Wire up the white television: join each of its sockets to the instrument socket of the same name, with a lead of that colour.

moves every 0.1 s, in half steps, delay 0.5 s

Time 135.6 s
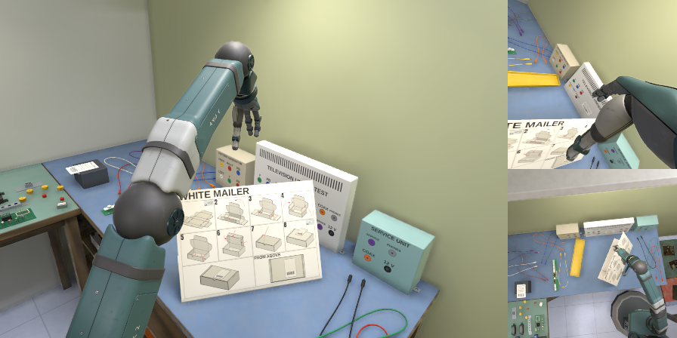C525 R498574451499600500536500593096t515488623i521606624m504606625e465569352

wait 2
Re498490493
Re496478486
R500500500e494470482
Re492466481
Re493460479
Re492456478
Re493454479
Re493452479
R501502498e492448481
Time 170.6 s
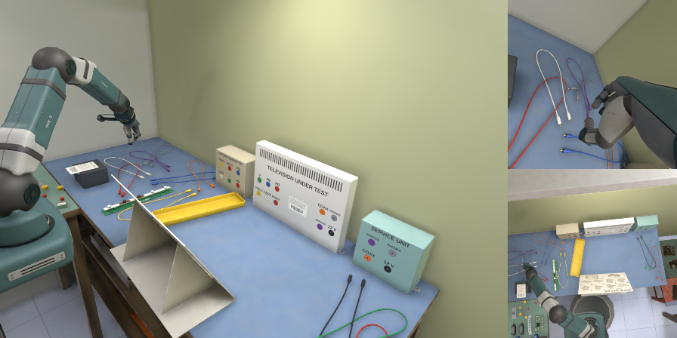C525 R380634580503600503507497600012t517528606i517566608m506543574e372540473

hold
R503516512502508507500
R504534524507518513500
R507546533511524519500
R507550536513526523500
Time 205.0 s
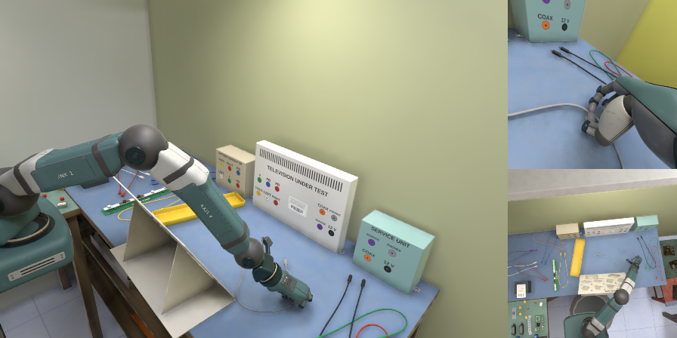C525 R539681416514594531590500457000t519538607i521551608m507545563e445567411

hold
Rm500500501
hold
R500498500
R500488497
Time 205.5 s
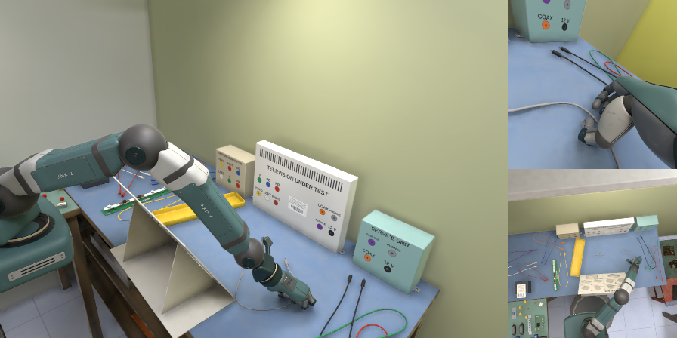C525 R539681416514594531590500457013t517527606i517567608m506543573e445567411

R497476495
R495464493500502500500
R497458495
R500456497
R501462498
R500476500
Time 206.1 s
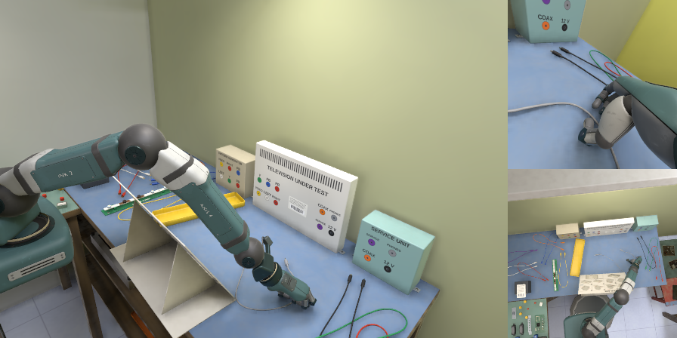C525 R538679416515594531590500456013t517527606i517567608m506543574e444565410

hold
hold
hold
R484480523500496500500
R469460549501492498500
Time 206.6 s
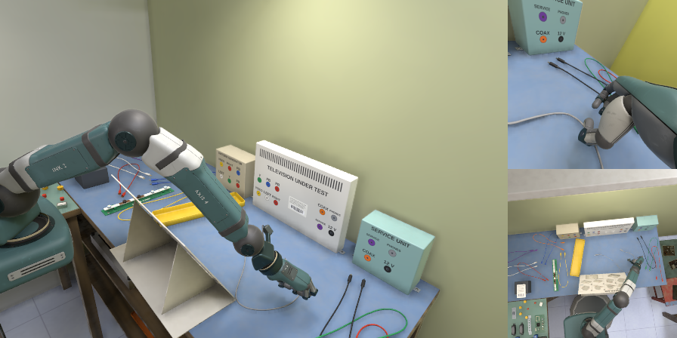C525 R538669415515594531590500456013t517527606i517567608m506543574e440558410

R458444566501490498500
R455442574500488500500
R450452580502486501500
R446466585502486501500
R444484591503486500500
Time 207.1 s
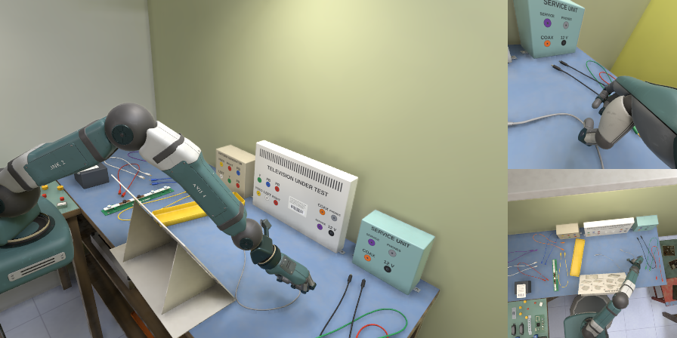C525 R535664420514594531591500458013t517527606i517567608m506543574e438553412

R444498593503484500500
R443504595502482501500
R442506597502482501500
R440508595502482501500
R440508595503480500500
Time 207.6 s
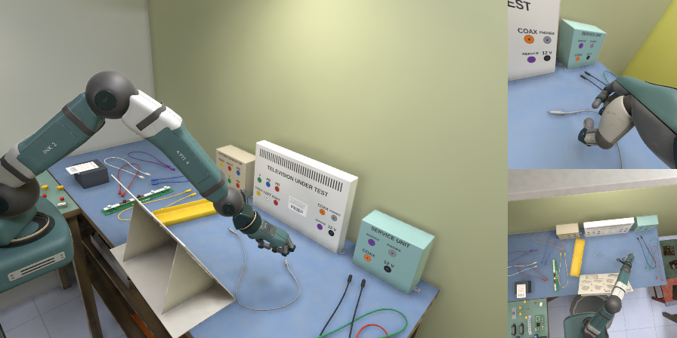C525 R520653441511593534595500470013t517527606i517567608m506543574e427541421

R442508597503480500500
R440508598502480501500
R439510597502480501500
R440510595503480500500
R440510595503480500500
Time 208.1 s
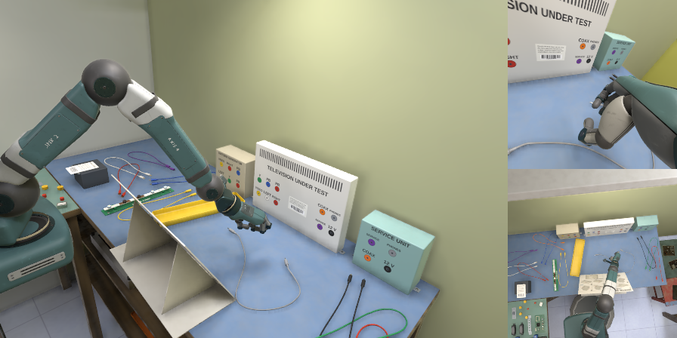C525 R504655466505593536599500487013t517527606i517567608m506543574e422538431

R439510597502480501500
R439512597502480501500
R440512595503480500500
R440512595503480500500
R438510594502480501500
